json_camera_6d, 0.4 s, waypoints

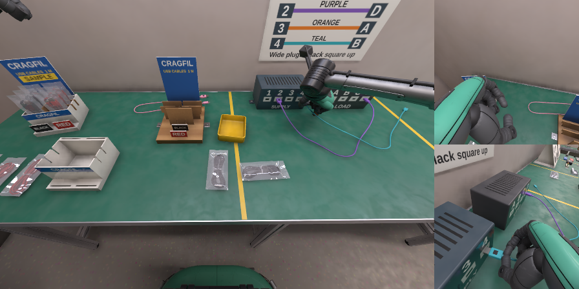R 327 -143 573, -7 24 97, 99 -12 10, 0, tips 18 39 107, 19 50 108, 7 46 63, -10 44 56, -22 42 51. L -336 -226 280, 34 39 86, 63 59 -51, 5, tips 17 -32 107, 18 -61 108, 6 -44 74, -10 -40 66, -22 -39 59. Base. Head 0 35. Camera 388, 0 -65 -76
{"right": {"position": [0.327, -0.143, 0.573], "rotation": [-0.141, -0.964, 0.225, 0.988, -0.121, 0.099], "gripper": 0.000, "thumb": [0.018, 0.039, 0.107], "index": [0.019, 0.050, 0.108], "middle": [0.007, 0.046, 0.063], "ring": [-0.010, 0.044, 0.056], "little": [-0.022, 0.042, 0.051]}, "left": {"position": [-0.336, -0.226, 0.280], "rotation": [0.701, -0.712, 0.045, 0.629, 0.587, -0.509], "gripper": 0.005, "thumb": [0.017, -0.032, 0.107], "index": [0.018, -0.061, 0.108], "middle": [0.006, -0.044, 0.074], "ring": [-0.010, -0.040, 0.066], "little": [-0.022, -0.039, 0.059]}, "base": [0.000, 0.000, 0.000], "head": [-0.001, 0.618]}

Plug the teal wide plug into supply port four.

{"right": {"position": [0.322, -0.145, 0.576], "rotation": [-0.059, -0.971, 0.230, 0.998, -0.052, 0.040], "gripper": 0.000, "thumb": [0.020, 0.059, 0.093], "index": [0.023, 0.032, 0.093], "middle": [0.007, 0.046, 0.063], "ring": [-0.010, 0.044, 0.056], "little": [-0.022, 0.042, 0.051]}, "left": {"position": [-0.336, -0.226, 0.281], "rotation": [0.701, -0.712, 0.045, 0.629, 0.587, -0.510], "gripper": 0.005, "thumb": [0.018, -0.032, 0.106], "index": [0.018, -0.062, 0.108], "middle": [0.006, -0.044, 0.074], "ring": [-0.010, -0.041, 0.066], "little": [-0.021, -0.039, 0.059]}, "base": [0.000, 0.000, 0.000], "head": [-0.001, 0.617]}
